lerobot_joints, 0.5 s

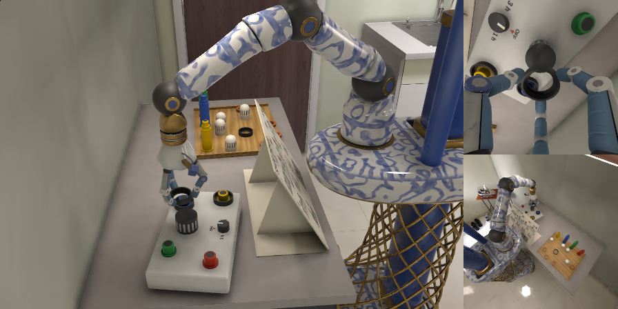R joints -30 47 -15 75 12 59 16, 585 203 951, 0 0 -100, 100 -4 0, 50, tips 0 -33 146, 28 16 146, -29 17 146. Torso joints 576. Base. Camera 494 1039 1552, -4 -86 -51, -100 6 -3
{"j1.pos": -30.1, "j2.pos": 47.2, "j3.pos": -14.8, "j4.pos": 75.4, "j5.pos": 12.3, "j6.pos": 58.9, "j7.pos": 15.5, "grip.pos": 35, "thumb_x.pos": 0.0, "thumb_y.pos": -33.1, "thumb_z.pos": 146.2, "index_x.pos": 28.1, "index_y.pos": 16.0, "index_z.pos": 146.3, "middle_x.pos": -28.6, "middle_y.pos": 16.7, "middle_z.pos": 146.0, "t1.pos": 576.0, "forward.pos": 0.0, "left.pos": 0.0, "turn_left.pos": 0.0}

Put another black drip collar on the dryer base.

{"j1.pos": -33.8, "j2.pos": 62.8, "j3.pos": -13.7, "j4.pos": 49.3, "j5.pos": 13.1, "j6.pos": 68.6, "j7.pos": 24.2, "grip.pos": 25, "thumb_x.pos": 0.0, "thumb_y.pos": -23.8, "thumb_z.pos": 143.6, "index_x.pos": 15.1, "index_y.pos": 7.0, "index_z.pos": 141.3, "middle_x.pos": -16.1, "middle_y.pos": 9.4, "middle_z.pos": 141.7, "t1.pos": 577.1, "forward.pos": 0.1, "left.pos": -0.1, "turn_left.pos": 0.0}
